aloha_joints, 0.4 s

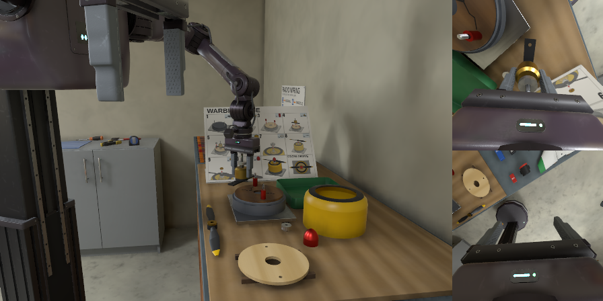R joints -22 134 25 119 -64 33 145, 420 -291 370, 0 0 -100, 0 -100 0, 110. L joints 87 81 -124 107 -55 -11 4, 336 407 77, -1 0 -100, -95 32 1, 47. Torso joints 902. Base. Camera 592 -578 374, -29 93 -21, 95 30 -1
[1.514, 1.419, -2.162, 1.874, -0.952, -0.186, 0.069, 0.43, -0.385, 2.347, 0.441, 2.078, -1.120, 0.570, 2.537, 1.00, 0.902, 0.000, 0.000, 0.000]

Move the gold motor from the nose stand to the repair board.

[1.432, 1.373, -2.190, 1.800, -0.836, -0.177, -0.005, 0.27, -0.384, 2.347, 0.440, 2.079, -1.120, 0.569, 2.537, 1.00, 0.902, 0.000, 0.000, 0.000]
